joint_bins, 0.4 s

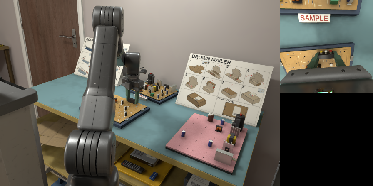R joints -30 52 66 0 63 34, 615 249 41, 0 0 -100, -6 -100 0, 48. Torso joints 391. Base. Camera -286 -362 568, 77 49 -41, 54 -84 3

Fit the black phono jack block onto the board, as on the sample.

128 128 128 128 127 128 137 128 128 128 128
